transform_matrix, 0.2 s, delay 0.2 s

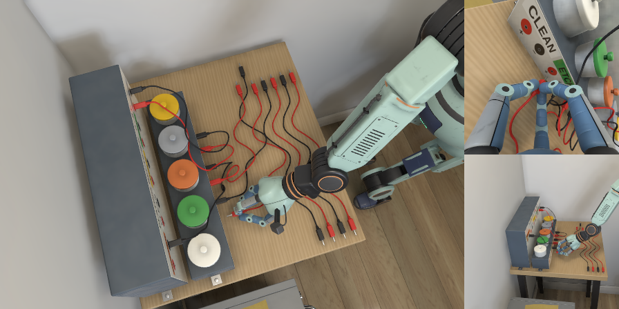R 623 189 46, 75 4 -66, 37 -85 38, 4, tips 0 -13 146, 4 2 141, -12 7 146. Camera 668 385 1026, -6 -33 -94, -97 22 -2
matrix: 0.541 0.371 0.754 0.623 0.527 -0.849 0.040 0.189 0.656 0.376 -0.655 0.046; gripper: 0.004; thumb: 0.000 -0.013 0.146; index: 0.004 0.002 0.141; middle: -0.012 0.007 0.146

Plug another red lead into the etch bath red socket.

matrix: 0.549 0.366 0.752 0.627 0.526 -0.850 0.030 0.189 0.650 0.379 -0.659 0.047; gripper: 0.000; thumb: 0.000 -0.008 0.144; index: 0.006 0.004 0.143; middle: -0.008 0.000 0.143
